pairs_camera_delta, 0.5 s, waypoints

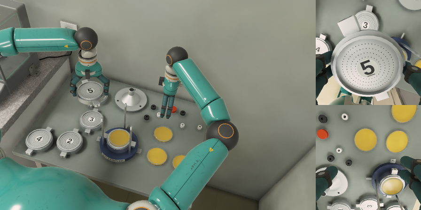R 35 -3 1065, -12 66 74, -12 73 -67, 96, tips 0 -57 146, 12 56 147, -12 56 147. L -254 -51 1015, -12 67 73, 99 3 14, 96, tips 0 57 146, 12 -56 147, -12 -56 147. Base. Camera 999, 12 -66 -74

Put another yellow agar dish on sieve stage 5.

R: position x=+3 y=+74 z=+93 rotation rx=+0.2 ry=+0.6 rz=+0.2 grip=+1 thumb thumb_x=+0 thumb_y=+0 thumb_z=+0 index index_x=+0 index_y=+0 index_z=+0 middle middle_x=+0 middle_y=+0 middle_z=+0 | L: position x=+89 y=+54 z=-19 rotation rx=+4.5 ry=-24.3 rz=-26.8 grip=-15 thumb thumb_x=+0 thumb_y=-35 thumb_z=-3 index index_x=+0 index_y=+30 index_z=-1 middle middle_x=+0 middle_y=+30 middle_z=-1 | base forward=+0 left=+0 turn_left=+0.0
